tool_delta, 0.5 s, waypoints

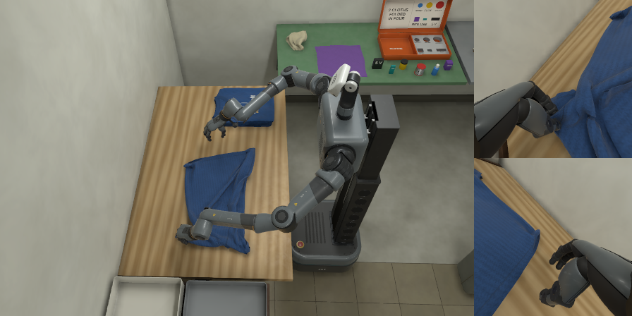R -190 1654 1322, 0 100 0, -98 0 -17, 52, tips 17 12 124, 27 81 124, 6 81 125, -16 81 121. L -305 1711 770, 0 100 0, 92 0 -39, 2, tips 16 -35 124, 24 -54 125, 6 -53 125, -13 -47 121. Base. Camera 1758, -4 81 58, 100 5 0

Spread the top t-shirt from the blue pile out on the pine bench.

R547541511500500495499t500500500i500500500m500501500r500501500 L500500500500500500498t504468486i499517492m500511495r500500500 B500500500
